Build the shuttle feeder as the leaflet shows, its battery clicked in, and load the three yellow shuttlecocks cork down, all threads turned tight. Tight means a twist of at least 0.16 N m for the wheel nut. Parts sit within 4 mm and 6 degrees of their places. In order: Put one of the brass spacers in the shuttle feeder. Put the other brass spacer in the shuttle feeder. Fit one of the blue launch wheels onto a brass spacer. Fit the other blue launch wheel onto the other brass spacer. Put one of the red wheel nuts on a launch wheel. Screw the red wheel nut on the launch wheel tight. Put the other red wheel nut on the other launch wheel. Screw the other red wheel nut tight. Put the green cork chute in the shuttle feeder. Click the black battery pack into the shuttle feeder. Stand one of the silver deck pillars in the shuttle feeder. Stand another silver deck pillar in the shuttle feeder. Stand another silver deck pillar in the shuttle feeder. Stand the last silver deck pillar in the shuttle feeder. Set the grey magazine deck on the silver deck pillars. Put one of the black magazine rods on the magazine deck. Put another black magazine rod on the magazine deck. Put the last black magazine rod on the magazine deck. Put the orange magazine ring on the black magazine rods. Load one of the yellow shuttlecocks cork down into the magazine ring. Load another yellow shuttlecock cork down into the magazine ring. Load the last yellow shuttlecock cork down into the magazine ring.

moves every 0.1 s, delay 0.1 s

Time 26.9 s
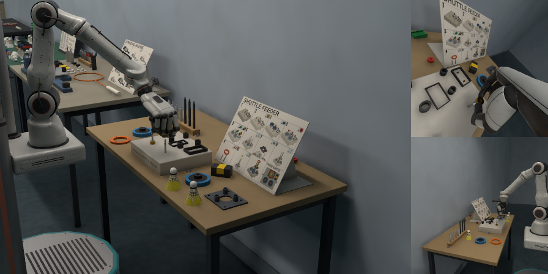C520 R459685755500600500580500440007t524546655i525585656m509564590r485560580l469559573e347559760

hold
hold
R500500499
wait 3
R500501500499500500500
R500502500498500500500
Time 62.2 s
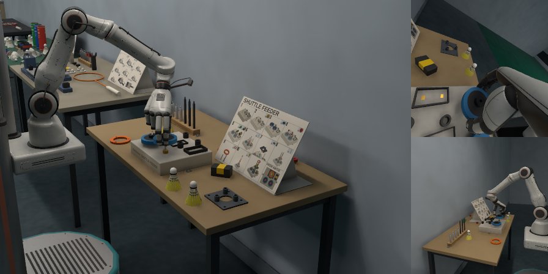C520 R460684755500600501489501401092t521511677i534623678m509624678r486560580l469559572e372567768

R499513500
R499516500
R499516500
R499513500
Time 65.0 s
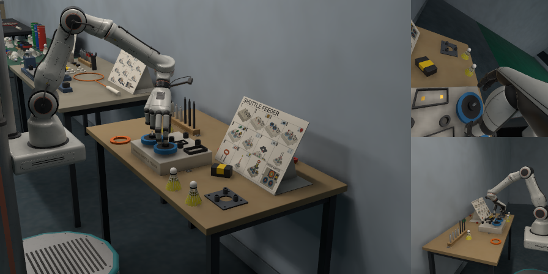C520 R460683755500600501489501401108t521501677i534631678m509631678r486557594l470556584e372567767

Ri499500500
Rt500498500i497503500m499490498
Rt500492500i494509500m498466486
Rt500487500i491513500m498439457
Rt500487499i491512498m501445436
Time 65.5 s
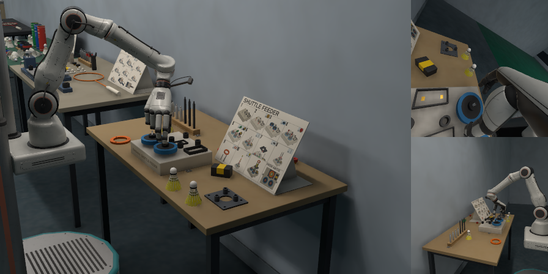C520 R460683755500600501489501401102t521493677i528641678m508592660r486557594l470556584e372567767

Rt501491498i494507498m501472450
Rm501492473
Rm501498491
Rt500499500m500499495
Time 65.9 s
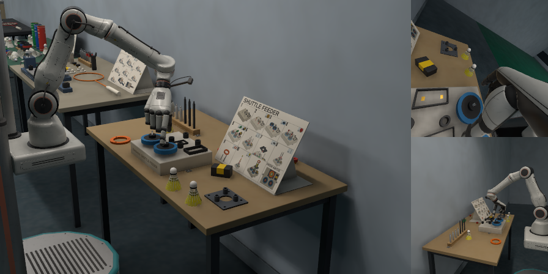C520 R460683755500600501489501401099t522484675i522648676m508562608r486557594l470556584e372567767

hold
hold
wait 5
Rt500501500i500498501
R500496501500498501500t500506502i500487502
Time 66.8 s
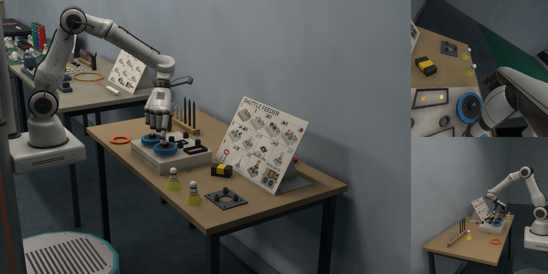C520 R460683755500600501489501401100t521484675i522648676m508562605r486557594l470556584e372567767

R502491503499496501500t500511502i500482502
R506486507497492502500t500515501
R509485510496488503500i500490500
R512487514495485503500t500509499i500489499
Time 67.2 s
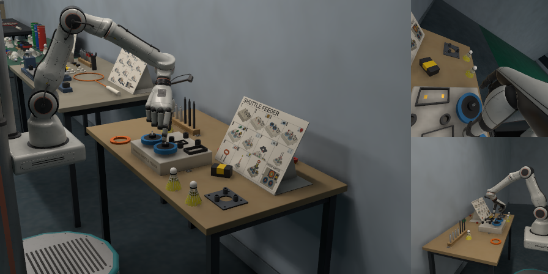C520 R462678757498600498498498400076t522498677i522630678m508562605r486557594l470556584e371566768

R515489518494483503500t500510500i500489500
R517492520494483504500t500512500i500489500
R518495520494483504500t500512500i500488500
R518498521494483504500t500510500i500488500
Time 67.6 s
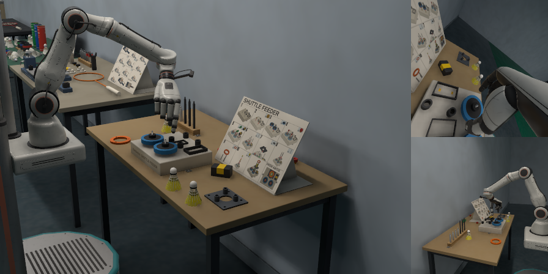C520 R469674764493599488523490403057t522511677i522616678m508562605r486557594l470556584e374568773

R518498521495483503500t500510500i500488500
R518499521495483503500t500510500i500495500
R517499520495483503500t499510500i499495500
R517500520495483503500t500504500i499500500
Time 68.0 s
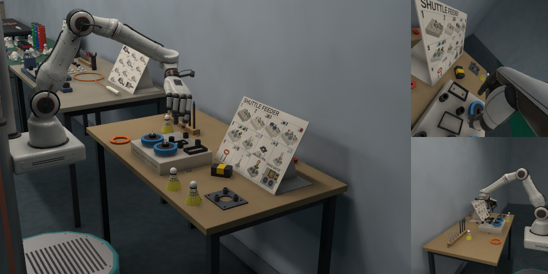C520 R477674773491597477548484414038t522524677i522604678m508562605r486557594l470556584e377571777

R517500520495483503500t500502499i500493499m500500499r500500499l501500499
R517501521495483503500t500501500i500498500m500500501r499500500l501500500
R517501521495483503500t500502500i500498500m500500501r499500500
R517501520495483503500t501509499i501493499m500500498r500500498l500500499
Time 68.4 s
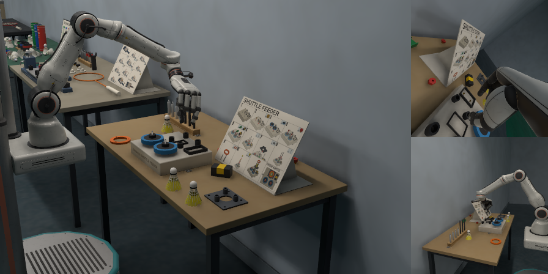C520 R485674782492594467569481430032t521528676i522601678m509562605r486557593l470556584e380574782

R517501520495482503500t500502500i499500500m500501500r501500500l500500501
R517502520495482503500t500502500i499498500l500500501
R517503519496483503500i499504501m500500502r500500501
R517505518496483503500i500502500
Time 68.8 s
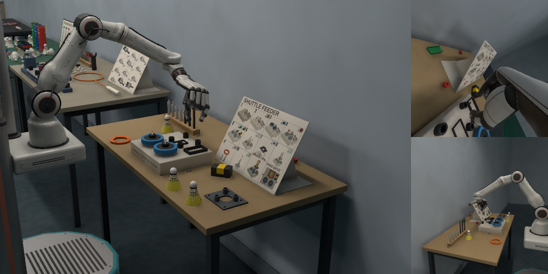C520 R493675791497590457586480453028t521532676i521599678m509562605r486557593l470556585e383576785

R518506517495483503500
R518509516495483503500
R518512514496483503500
R517514511496483503500
